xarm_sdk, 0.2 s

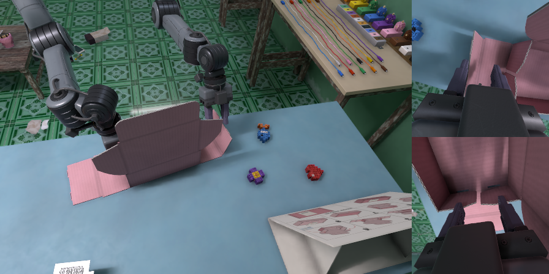R 543 -138 86, 1 0 -100, 100 -6 1, 65. L 566 186 91, 41 -7 -91, -8 -100 5, 45. Base. Camera 1027 -154 748, -51 33 -79, 48 88 6
right.set_servo_cartesian([543.3, -137.5, 86.3, 179.6, 0.1, 86.6])
right.set_gripper_position(588)
left.set_servo_cartesian([566.3, 185.6, 91.3, 177.1, -24.3, -3.2])
left.set_gripper_position(404)
base.move(0.0, 0.0, 0.0)

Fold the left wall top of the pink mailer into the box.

right.set_servo_cartesian([535.8, -138.1, 70.9, 180.8, -0.1, 86.9])
right.set_gripper_position(597)
left.set_servo_cartesian([565.2, 194.6, 94.5, 175.5, -24.1, -3.2])
left.set_gripper_position(400)
base.move(0.1, 0.0, 0.0)
